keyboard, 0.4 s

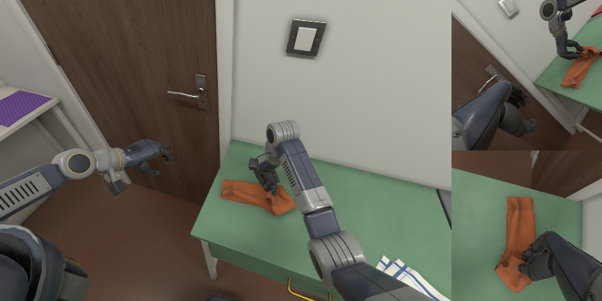R 153 607 363, 37 82 -44, -54 57 62, 4, tips 16 33 126, 22 52 126, 4 51 125, -12 47 122, -27 49 109. L -195 511 393, 24 94 24, -65 34 -68, 37, tips 15 -21 124, 21 -73 126, 4 -72 126, -13 -73 121, -28 -75 109. Base. Camera 1455, 0 75 67, 100 0 0

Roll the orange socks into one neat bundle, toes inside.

R> a4 r4 w5 i1 z45 thumb -2 -42 6 index 1 39 4 middle -1 36 3 ring -2 34 2 little -2 32 0
